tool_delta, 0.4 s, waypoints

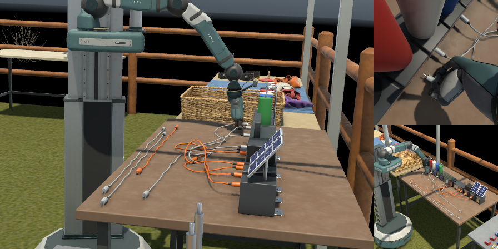R 253 472 2251, 23 78 58, -12 61 -78, 0, tips 18 35 105, 19 56 107, 6 45 63. Base. Camera 498, 1 21 98, 100 -4 0

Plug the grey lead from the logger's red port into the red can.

R508499501500502504499t503516491i503484489m500500500 B500500500
